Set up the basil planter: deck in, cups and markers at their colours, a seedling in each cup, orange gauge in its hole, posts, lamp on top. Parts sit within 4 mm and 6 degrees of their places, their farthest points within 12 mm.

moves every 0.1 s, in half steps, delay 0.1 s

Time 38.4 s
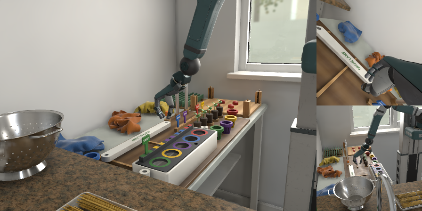C515 R505575505503600505416500555017t515531624i521562625m504563625e562443466

B427500500
B427500501
B429500501
B431500500
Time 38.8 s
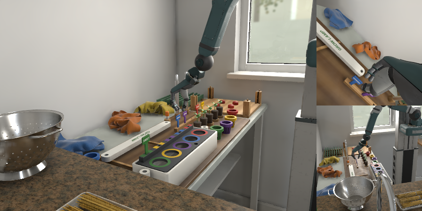C515 R523575532503600505416500555017t515531624i521562625m504563625e579443493

B435500500
B438500500
B443500500
B449500500
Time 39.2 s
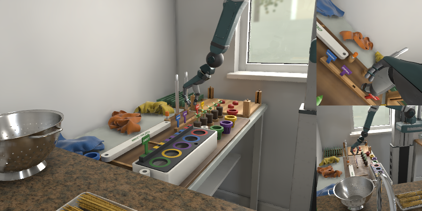C515 R538575555503600505416500555017t515531624i521562625m504563625e594443516

B454500500
B460500500
B467500500
B474500500
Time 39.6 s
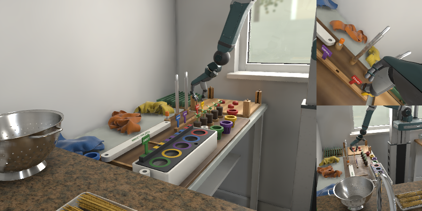C515 R549575572503600504416500555017t515531624i521562625m504563625e605443533

B481500500
B488500500
hold
hold
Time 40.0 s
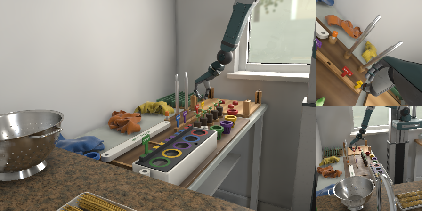C515 R554575579503600504416500555017t515531624i521562625m504563625e610443540

hold
hold
hold
R500510504
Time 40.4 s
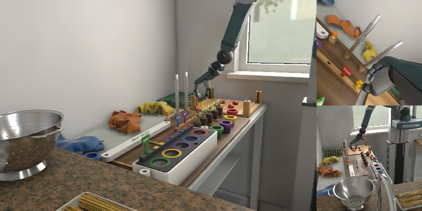C515 R554575579503600505416500555017t515531624i521562625m504563625e610443540

R498522505
R498528505
R501528502t500504500i500497500m500496500
R501526502
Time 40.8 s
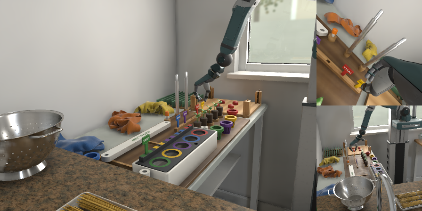C515 R554579580504600505416500555017t515531624i521562625m504563625e609447541

R500524500t500504500
R500514500t500504500i500497500m500496500
Rt500504500i500497500m500496500
Ri500497500m500496500
